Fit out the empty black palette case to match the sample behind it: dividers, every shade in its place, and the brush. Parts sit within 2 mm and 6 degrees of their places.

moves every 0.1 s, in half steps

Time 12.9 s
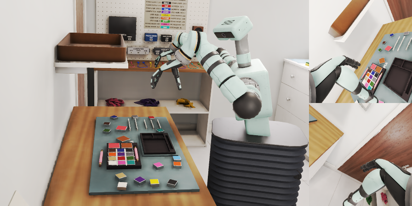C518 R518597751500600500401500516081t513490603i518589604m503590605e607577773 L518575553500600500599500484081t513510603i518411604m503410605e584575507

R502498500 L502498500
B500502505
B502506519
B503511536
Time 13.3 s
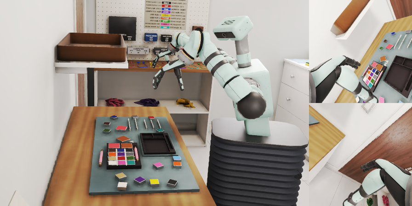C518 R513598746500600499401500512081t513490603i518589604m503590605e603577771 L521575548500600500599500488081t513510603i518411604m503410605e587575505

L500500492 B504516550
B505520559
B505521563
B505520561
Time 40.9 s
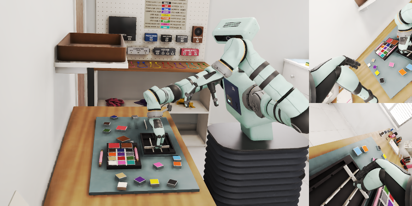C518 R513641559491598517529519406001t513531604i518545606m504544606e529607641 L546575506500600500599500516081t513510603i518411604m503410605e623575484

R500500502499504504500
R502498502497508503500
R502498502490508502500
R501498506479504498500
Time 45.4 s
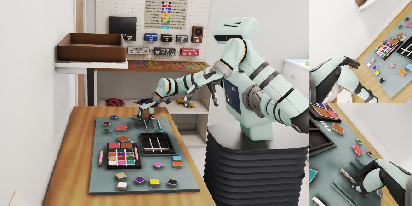C518 R497642629500600500401500485013t513526605i518552606m504552606e532618704 L546575506500600500599500516081t513510603i518411604m503410605e623575484

R503508503t500505500i500493500m500494500
R500502502t500505500i500493500m500494500
Rt500505499i500493499m500494499
R502498502t500506500i500497499m500499499
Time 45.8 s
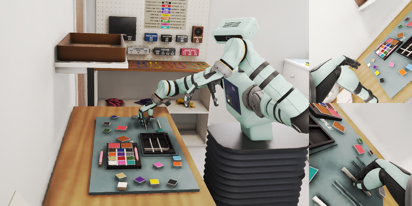C518 R497644629500600500401500485001t513532605i518545606m504546606e532619704 L546575506500600500599500516081t513510603i518411604m503410605e623575484

Rt500502499i500497499m500498499
hold
hold
hold
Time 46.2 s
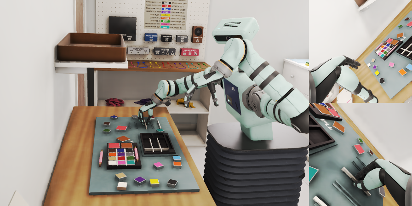C518 R497644629500600500401500485001t513532605i518545606m504546606e532619704 L546575506500600500599500516081t513510603i518411604m503410605e623575484

R502496502
R502480502
R504464499500498500500
R507460486502488500500
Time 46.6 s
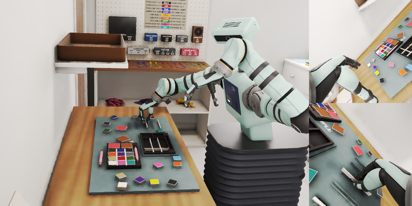C518 R497640629500600500401500484001t513531605i518544606m504545606e531616704 L546575506500600500599500516081t513510603i518411604m503410605e623575484

R509464467503476497500
R514470442505458497500
R518476422509444494500
R521486416509438494500
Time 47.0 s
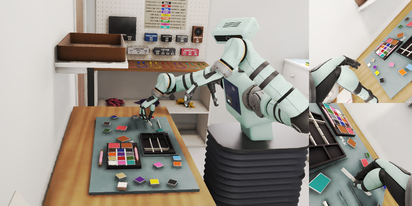C518 R500634617503600506410505456001t513531605i518544606m504545606e526613695 L546575506500600500599500516081t513510603i518411604m503410605e623575484

R522492415508436492500e489510429
R524496415508436492500
R524498415507436494500
R522498413507436494500
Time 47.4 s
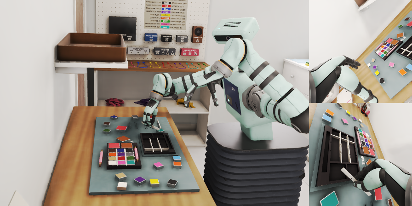C518 R505634598503599515442514420001t513531605i518544606m504545606e523613679 L546575506500600500599500516081t513510603i518411604m503410605e623575484

R522498413507438492500
R524496415507438492500e506492407
R525498417507438494500e512490403
R523506425507444494500
